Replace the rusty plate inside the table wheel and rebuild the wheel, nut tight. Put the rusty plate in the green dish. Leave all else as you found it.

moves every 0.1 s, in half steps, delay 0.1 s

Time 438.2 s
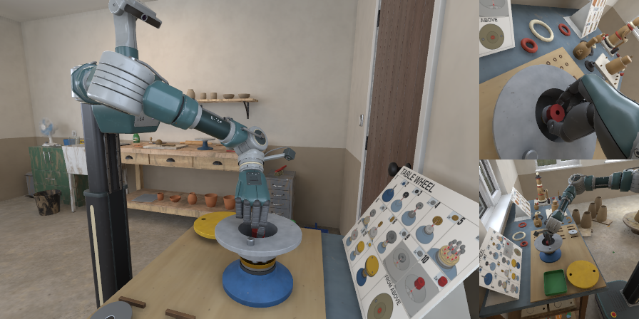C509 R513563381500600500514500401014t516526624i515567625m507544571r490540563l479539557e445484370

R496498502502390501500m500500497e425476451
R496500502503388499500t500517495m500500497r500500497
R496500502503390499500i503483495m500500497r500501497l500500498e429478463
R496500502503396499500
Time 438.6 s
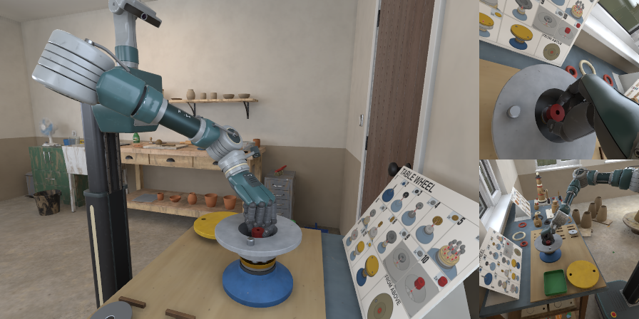C509 R513563381499600500579500439014t516527624i515567625m507544568r490540560l479540554e430479360

R497500501502404501500i503483495m500500497r500501497l500500498
R497500501502420501500
R497500501500440500500t500515496m500500497r500501498l500501498e507460504
R496500500502456501500
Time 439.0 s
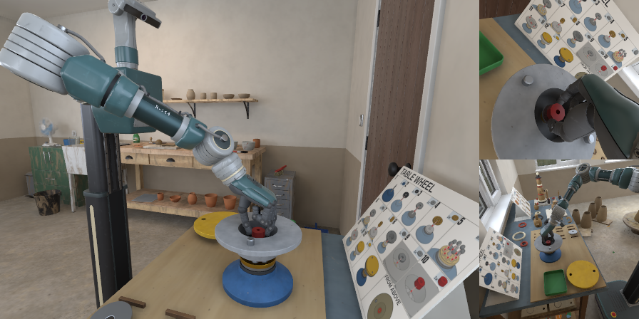C509 R513563381500600499600500497014t516528624i515568625m507544565r490541557l479540552e421475356

R497500498502460501500
R498500499502462501500m500501499r500501499l500501499e502500501
R497500501500460500500
R497500501502456501500
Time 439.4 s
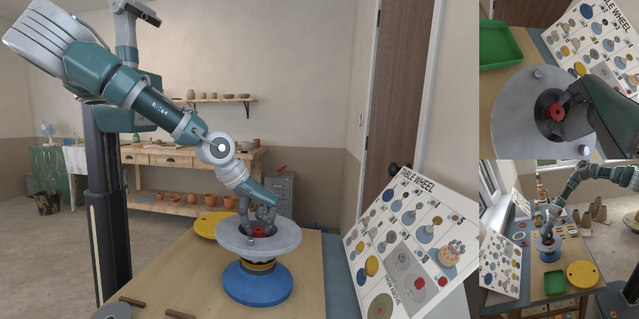C509 R513563381500600499597500526014t516527624i515568625m507545563r490542556l478541551e424469357

R497500501501450503500
R497500501502446504500e485584498
R498500503503440502500e499590506
R496500502503424502500
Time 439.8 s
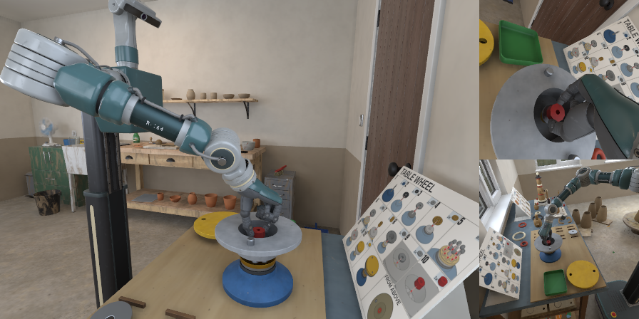C509 R513563381500600499581501558014t516527624i515568625m507545562r490542556l478542550e421480356

R496500502502404501500
R496498502502392501500
R496498502502390501500
R497498501501388503500e611512576
